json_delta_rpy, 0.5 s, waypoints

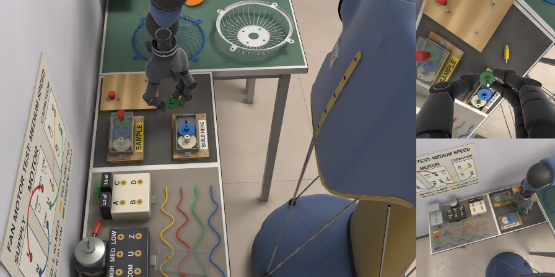R 545 -76 79, -2 -2 -100, -80 -60 3, 24, tips 0 -23 177, 15 24 178, -15 23 178. Base. Camera 403 840 1093, 3 -62 -79, -100 -5 0

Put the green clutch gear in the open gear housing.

{"arm": {"position": {"x": -39.0, "y": 28.0, "z": -10.3}, "rotation": {"roll": 0.5, "pitch": 0.6, "yaw": 0.0}, "grip": 0.06, "thumb": {"thumb_x": 0.0, "thumb_y": 5.4, "thumb_z": -1.7}, "index": {"index_x": 0.0, "index_y": -3.3, "index_z": -0.8}, "middle": {"middle_x": 0.0, "middle_y": -2.8, "middle_z": -1.2}}}
